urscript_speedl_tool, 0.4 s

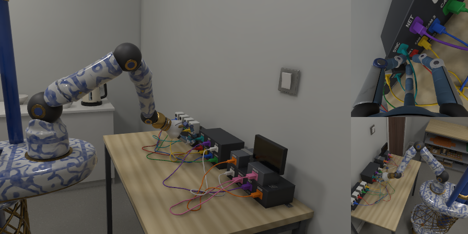R 97 456 1252, 79 51 34, -46 86 -22, 16, tips 0 -16 146, 13 8 147, -14 8 146. Base. Camera 547, 1 27 96, 100 -4 0

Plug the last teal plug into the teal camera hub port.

speedl(in_tool([0.000, 0.004, 0.004, 0.00, -0.01, -0.01]), a=5)
rq_move(248)
set_thumb([0.000, 0.012, 0.000])
set_index([-0.008, -0.003, 0.000])
set_middle([0.012, -0.006, 0.000])
set_base([0.000, 0.000, 0.000])
